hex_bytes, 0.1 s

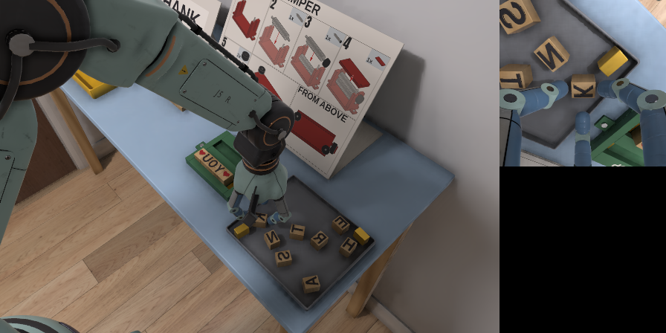R 4 652 405, 0 100 0, -74 0 67, 37, tips 0 -26 146, 23 13 146, -23 13 146. Base. Camera 687, -2 79 62, 100 3 0

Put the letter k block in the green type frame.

800800800800800800BD3800800800800800800800800800800800800
